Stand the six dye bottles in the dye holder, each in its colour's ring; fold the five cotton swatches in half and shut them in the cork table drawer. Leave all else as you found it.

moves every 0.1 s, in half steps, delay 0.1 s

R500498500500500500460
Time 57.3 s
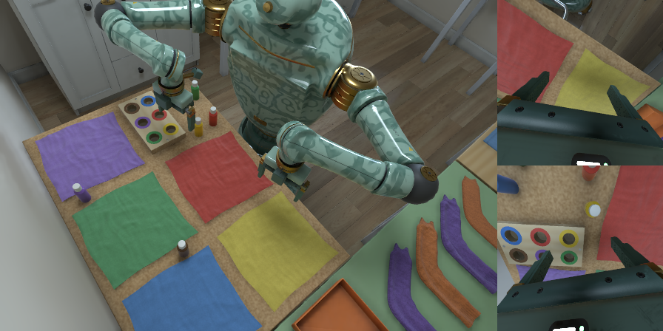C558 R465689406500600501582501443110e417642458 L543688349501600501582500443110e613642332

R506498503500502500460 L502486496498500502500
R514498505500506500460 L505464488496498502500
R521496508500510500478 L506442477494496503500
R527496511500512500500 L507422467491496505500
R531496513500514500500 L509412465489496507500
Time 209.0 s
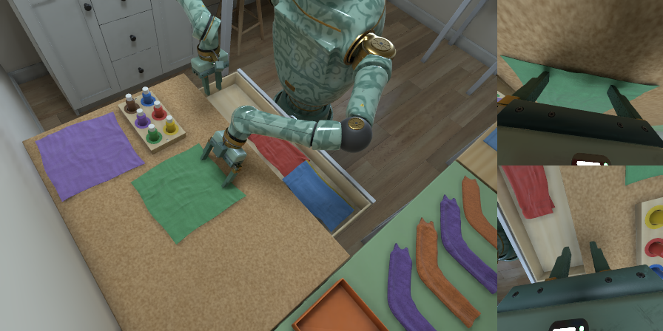C558 R492691441511598486422500438036e463638517 L498712373463588470562499421110e585648369

L543504536507500493500
L543504536507500493500
L544504538507500491500
L544504538507498491500
L543504536507498493500
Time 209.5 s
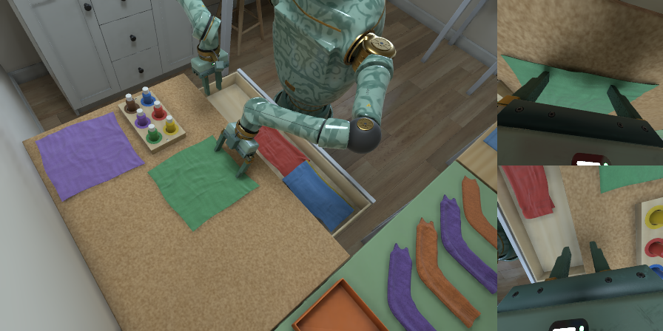C558 R492691441511598486422500438036e463638517 L508713382468591474562499421110e590646368

L539504534507500493500
L535504530
L528504525505500494500
L520504518
L513504511
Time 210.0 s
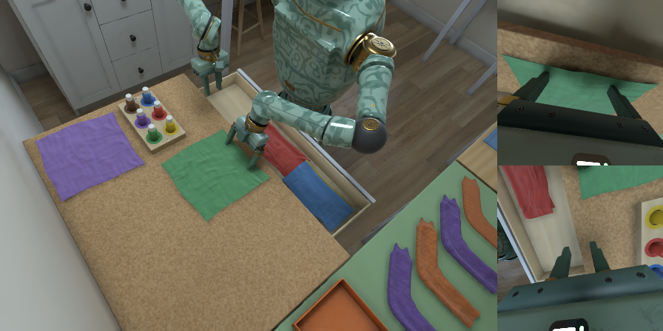C558 R492691441511598486422500438036e463638517 L516713390472593478562500421110e593645367

hold
hold
R503500492 L502482500502498498495
R504500484 L500460496
R504500476 L500454482504492498495
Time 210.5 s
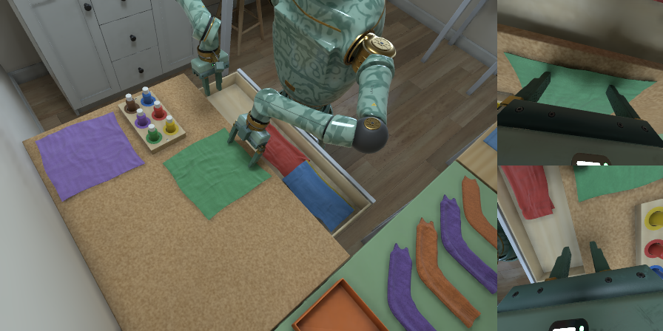C558 R492691440511598487422500438036e463639516 L517710390473594478562500422105e593644367

R505500470 L501462470504482496500
R505502466 L504474460507476495495
R505504468 L506484456509470493500
R505504468 L508488455509468493495
R503504468 L508488455509468495500
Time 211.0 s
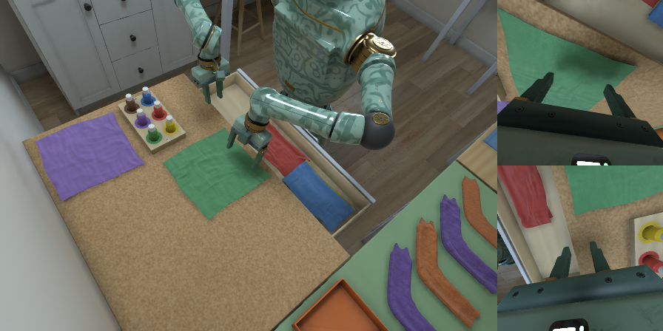C558 R493692432511599487422500438036e466639508 L518703381482596480577501436090e595639366

R503504468 L508488455509468495495
R503506468 L508490459509468493500
R501506470 L505492466509468493495e494504501
R499508470 L501494474509470495500
R499510470 L500496478508470499495
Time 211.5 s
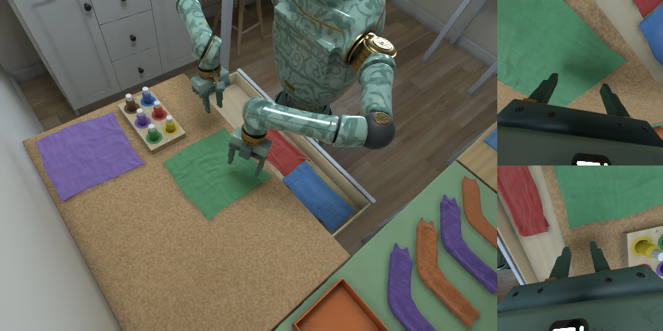C558 R493694422511599487422500438036e470640499 L520700369494599485594500465080e594639367

R499510470 L500498482510468501500
R499508470 L498498484510468499495
R499508470 L496498483510468499500
R499510470 L494500483510468501495
R499510470 L493500485510468501500
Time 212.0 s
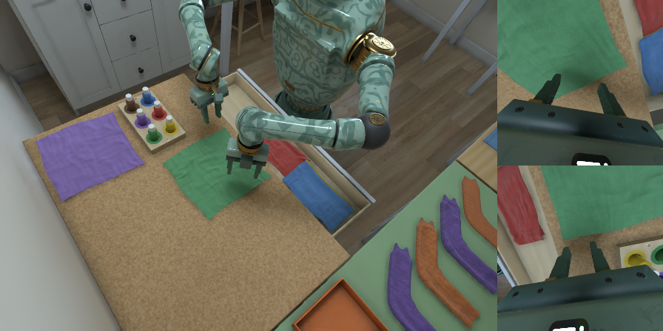C558 R493697413511599487422500438036e475641491 L519700364497600494600502496065e592640367

R497510470 L493500487512468501495
R495510471 L493500489512470501500
R493508471 L495500489510470501495
R491506471 L495498489510468501500
R489506473 L495500491510468499495
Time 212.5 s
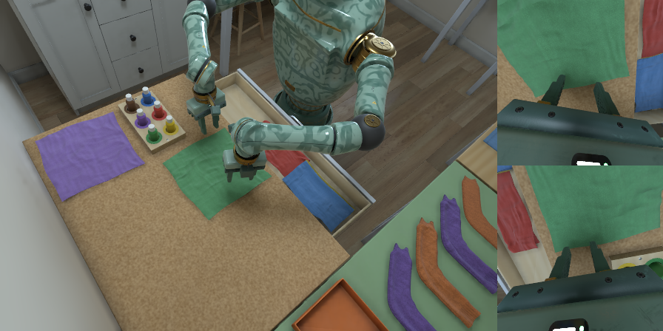C558 R491699405511599487422500438036e480643485 L517700361497600503597502523055e591642368

R484508474 L494500495510468499500
R480506476 L493502493510468503495
R480504476 L491504491510470505500
R482504478 L491506493507472507495
R484506482 L490506495508474505500
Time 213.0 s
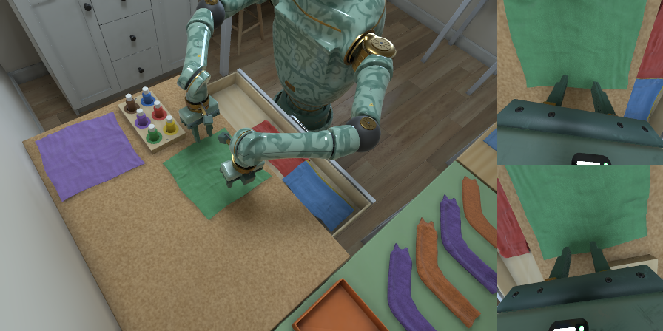C558 R486701398511598487422500438036e487644478 L514701358493599511586500551040e589645368

R487504487 L494502497506480505496
R491502491 L496502500504488502500
L500500500502494502500
hold
R500498500
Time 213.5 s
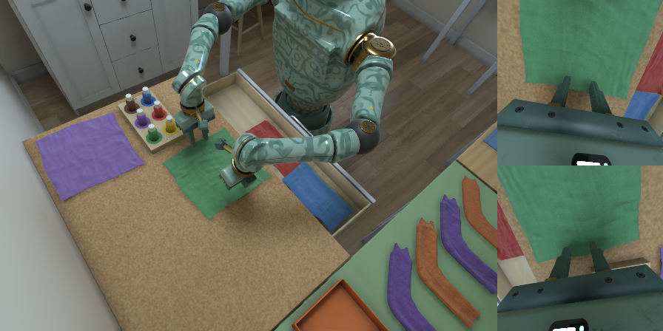C558 R483702395511598486422500438036e493645473 L513702358489598514578500562036e590647368

hold
hold
R500516500500498500500 L502516502500498500500
R500534500500496500500 L504534502500496500500
R500540498500496500500 L506542503500496500500
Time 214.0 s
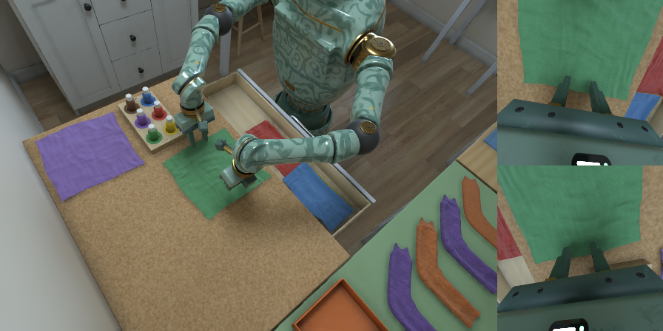C558 R483705395511598487422500437036e494646473 L513705358489598514578500563036e590648368

R500534498500496500500 L504534502498496500500
R500526500 L504526502
R500520502 L502520502500500500500
R500512500 L500514500
R502506500 L500506500
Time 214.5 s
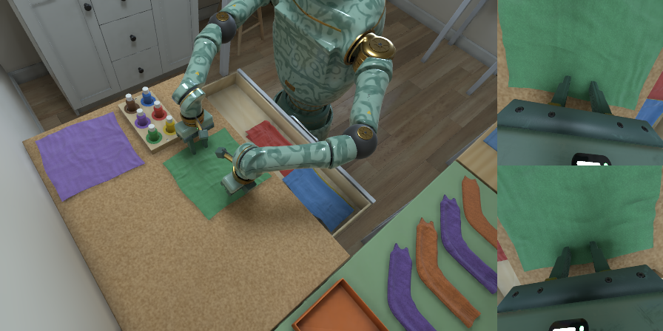C558 R483713395512598487424500435036e497651471 L514713358489599513576500565036e591653368

R502506500
L500504500
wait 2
R502506500500500500495 L500504500500500500495
hold
R500506500500500500495 L500504500500500500495
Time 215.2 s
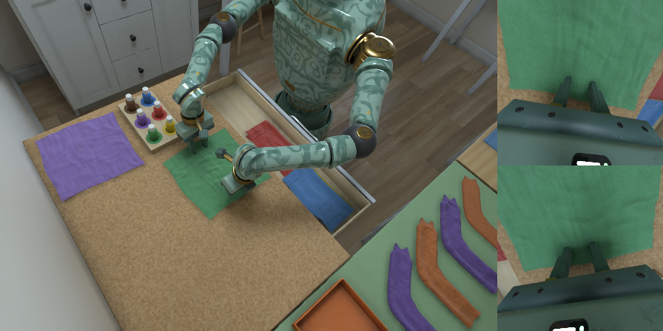C558 R483713395511598487424500435032e497651471 L514713358489598513576500565031e590653368

hold
R500506498500500500495 L500504500500500500495
hold
R500506500500500500495 L500504500500500500495
hold
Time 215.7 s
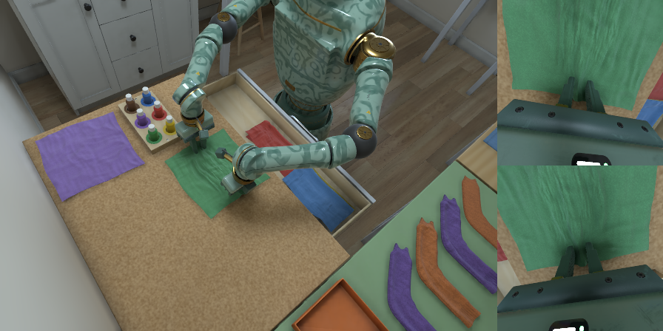C558 R483713395511599487424500435022e497651471 L514713358489598513576500565022e590653368

R500506500500500500495 L500504500500500500495
hold
R500506500500500500496 L500504500500500500497
hold
R500506500500500500497 L500504500500500500497
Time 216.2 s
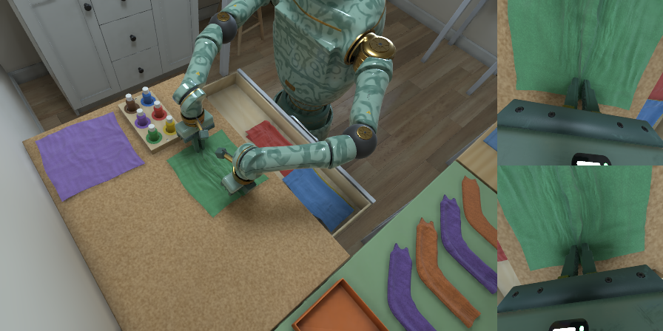C558 R483713395511599487424500435009e497651471 L514713358489598513576500565009e590653368

hold
R500506500500500500497 L500504500500500500497
hold
hold
R498506500500500500505 L500504500500500500505
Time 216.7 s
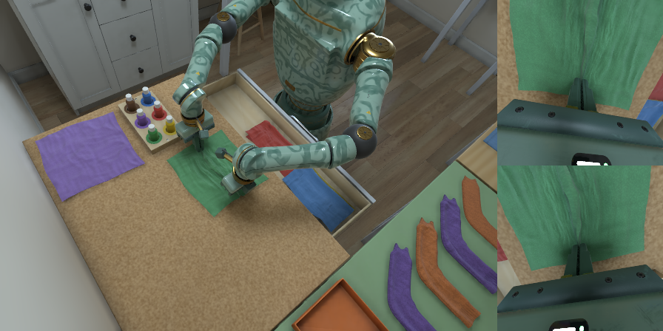C558 R483713395511599487424500435002e497651471 L514713358489598513576500565002e591653368

hold
hold
hold
hold
R500490500 L502488500
R500474500 L502470500
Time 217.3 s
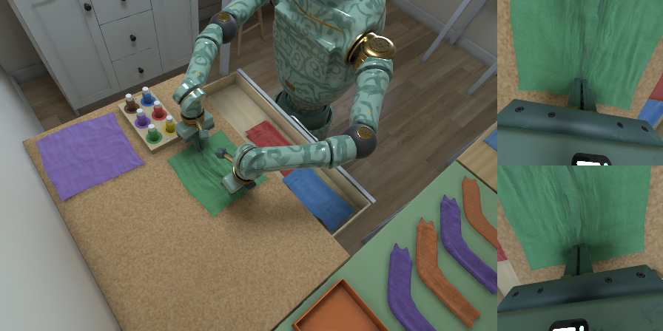C558 R483713395511599487424500435002e497651471 L514713358489598513576500565002e591653368

R500450500 L500448500
R502436502 L502436502
R506434505 L506432505
R509436509 L509434507
R515436513500502500500 L513434511500502500500
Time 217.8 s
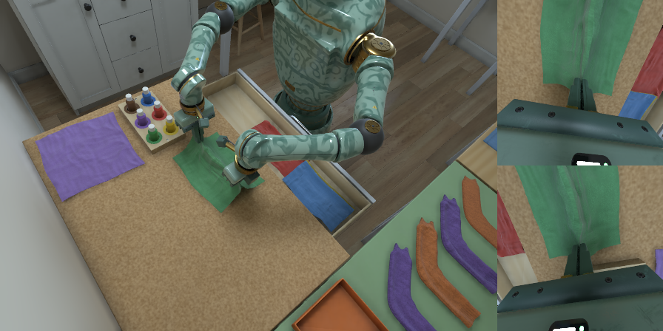C558 R484698395511599487424500435002e494644472 L515698358488598513576501565002e592646367

R519438516 L517436516500504500500
R524440520500502500500 L520442518500504498500
R528444525500504498500 L524448518
R533450529500504498500 L530454525500504500500
R541460534 L537460532
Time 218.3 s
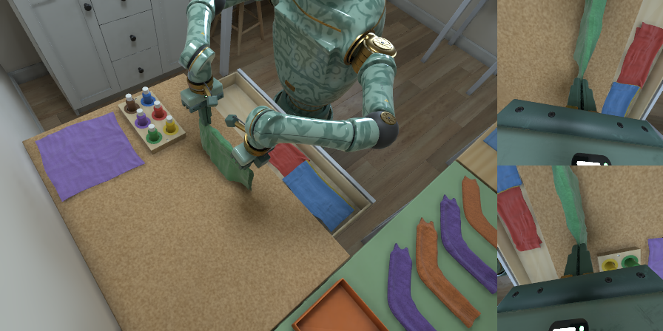C558 R491681401511598486422500438002e485632481 L521681364489599513578501563002e598637366

R546474539e471492531 L544474538
R548488541 L548488541
R552498543 L550496543
R554500543 L552500545
R552502545 L554502545
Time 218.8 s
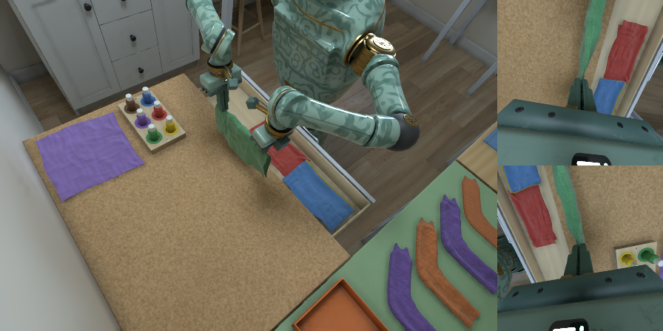C558 R504678412510598486422499438002e478630489 L534678375489599513578501562002e611637364

R550506545 L552506543
R548516541 L548518541
R545530535 L543530536
R530546523 L530544525
R517558514 L517558514
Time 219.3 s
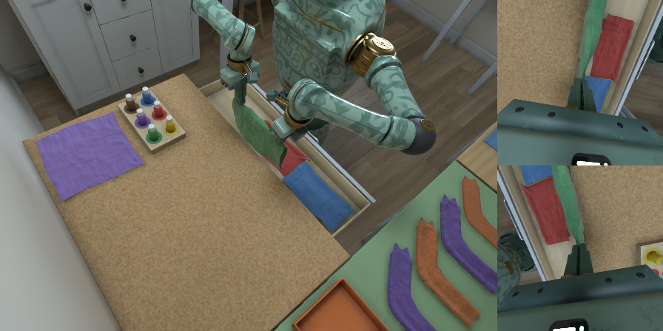C558 R515683422511598486422500438002e475633492 L545682384489599513578501562002e621639365

R507564507 L507566507
R506566505 L506566503
R504566504 L504564502
R506564505 L506562505
R513562509 L513560511
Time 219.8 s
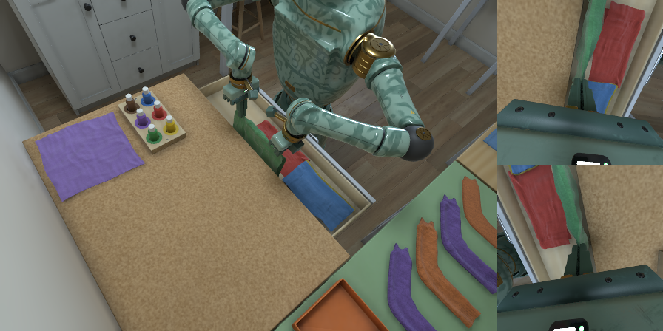C558 R517701423511598487422500438002e474643492 L547701386489599513578500562002e624647365

R522554518 L522554518
R535542530 L535542530
R545530536e502530504 L545530535
R548526539500502498500 L548526539502500498500
R549528537502502496500 L546528539
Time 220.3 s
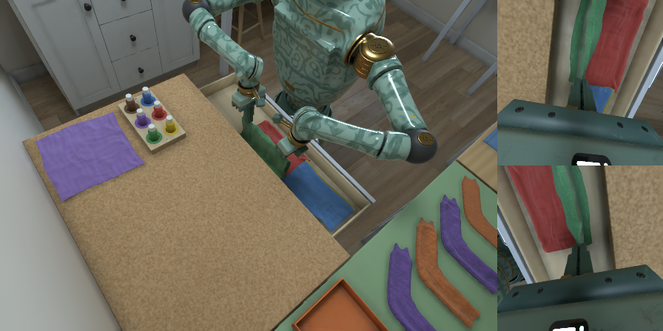C558 R526713430511598486422500438002e474652493 L556713392489599513578500562002e630651366

R545534535504500496500 L545534536504500496500
R543540534505498494500 L543540532505500494500
R541544534505500492500 L541544532505500492500
R537544532505500494500 L537544530505500492500
R534542527505500494500 L534540527505500494500
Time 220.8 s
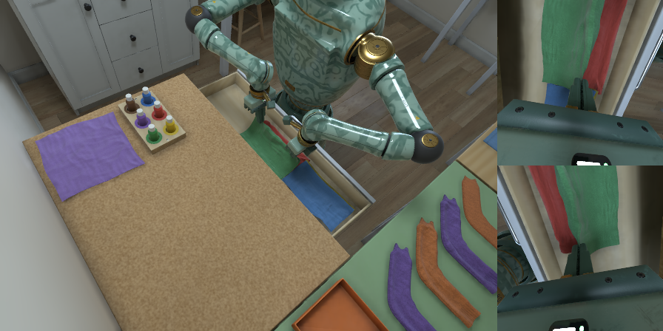C558 R538724440516598490422506438002e476661493 L567724402494598517578494562002e637654369

R530538523505500494500 L530536523504500496500
R522530518 L522530518
R515520512502500498500 L515520513502500498500
R509510507 L509510507
L504502502
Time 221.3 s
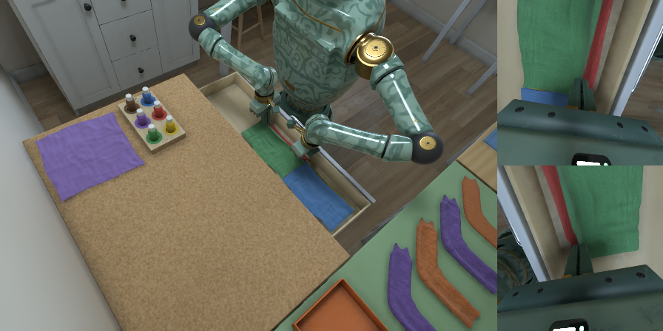C558 R544732444519598493422511438002e478668493 L574732407497598520578490562002e640657370

hold
hold
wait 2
R500498502500500500522 L500500500500500500522
hold
R500500500
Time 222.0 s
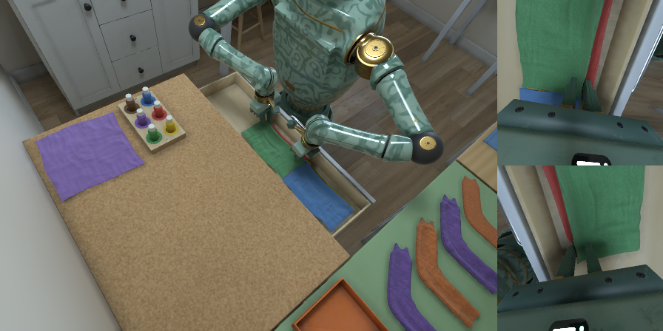C558 R544732445519598493422511438024e478669493 L574732407497598520578490562025e640657370

L500498502
hold
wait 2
R500478500 L500478500
R496454500 L498454496
R488432497498500502500 L495434489498500502500
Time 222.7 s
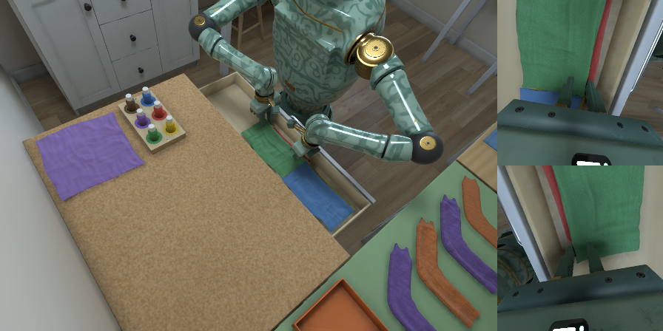C558 R544731444519598493422511438024e478668493 L574731407497598520578490562024e640656370

R481420490496500504500 L487422485496500504500
R473418485495500506500 L480418478496500504500
R468420483495500508500 L474422473495500506500
R468428483495500508500 L474428473493500507500
R471438485495500506500 L478436476493500505500
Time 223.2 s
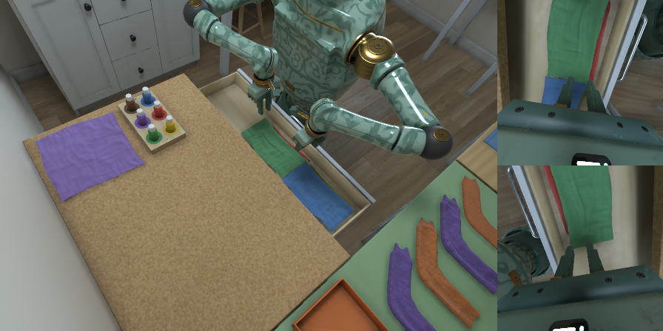C558 R538710441515598489422505438024e474653493 L569710402493598517578495562024e642650370

R477450488495500506500 L482452480496500504500
R485466490 L487468487498500504500
R492482495 L495482493
hold
L500498500
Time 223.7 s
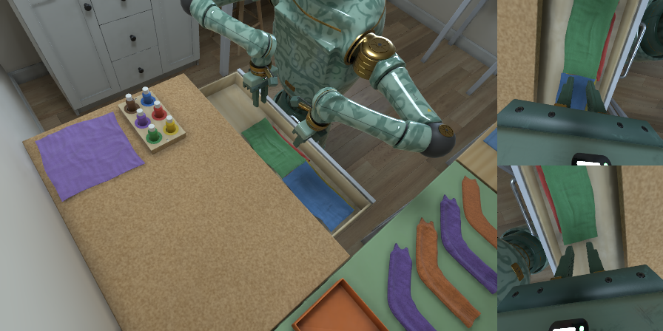C558 R532698438511598487422500438024e473644494 L565698397489599513578500562024e640647369

hold
hold
hold
R492492503500500500512 L483490492502494502495
R479486506 L462480482504488504500
R469480509 L442470472506482505500
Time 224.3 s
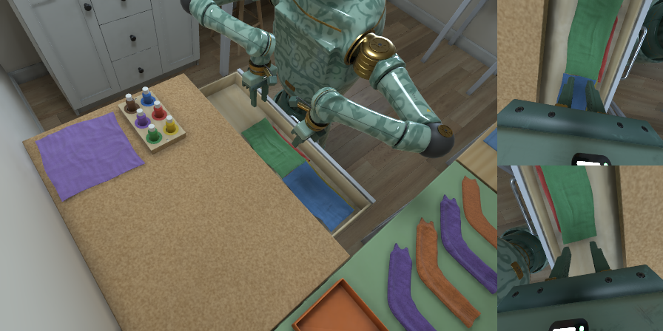C558 R530697439511598487422500438036e472643496 L561696395487598514575500566019e638647368

R461474512 L429462465505478507495e453490485
R459472512 L425460463505476509500
R459472512 L423458460505476509496
R459474512500500502500 L423458462505476509500
R457474512 L423460462505476509497
